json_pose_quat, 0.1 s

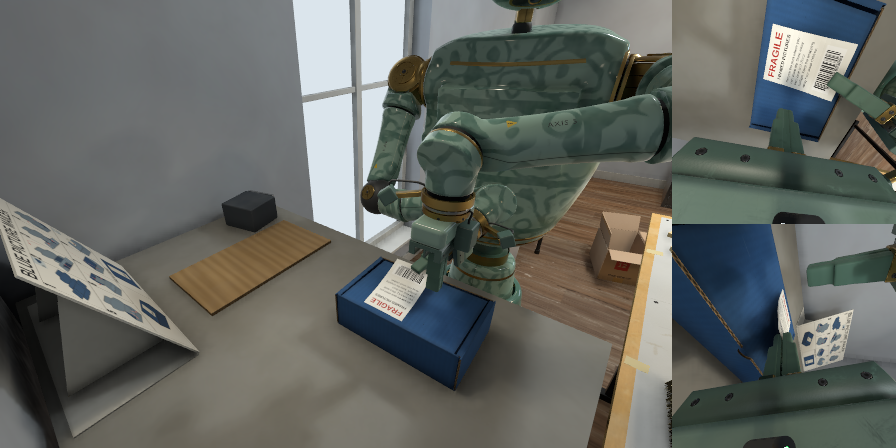R 444 -13 105, 89 -30 -36, 37 -2 93, 0. L 509 42 141, 3 -2 -100, -100 1 -3, 0. Base. Camera 916 191 474, -67 -57 -48, -62 78 -5
{"right": {"position": [0.444, -0.013, 0.105], "rotation": [0.477, 0.643, 0.514, 0.307], "gripper": 0.000}, "left": {"position": [0.509, 0.042, 0.141], "rotation": [0.001, -0.702, 0.712, -0.017], "gripper": 0.000}, "base": [0.000, 0.000, 0.000]}

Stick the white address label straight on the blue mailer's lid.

{"right": {"position": [0.440, -0.012, 0.095], "rotation": [0.476, 0.643, 0.515, 0.307]}, "left": {"position": [0.506, 0.005, 0.127], "rotation": [0.015, -0.701, 0.713, -0.008]}}
